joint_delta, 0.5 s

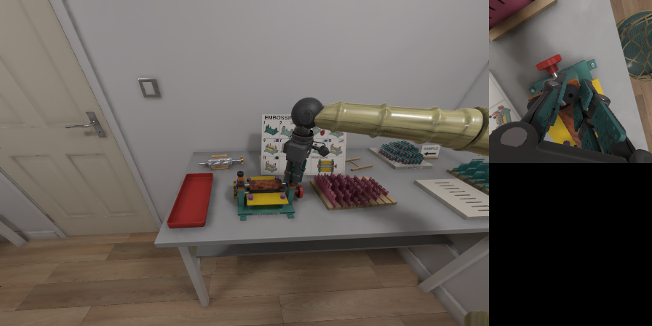R joints 123 54 74 121 112 89 -165, 595 -200 141, 0 0 -100, -76 65 0, 20. Torso joints 463. Base. Camera 139 -5 511, 83 -3 -55, -4 -100 0

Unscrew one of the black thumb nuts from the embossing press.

R513497504501514507525480 B500500500
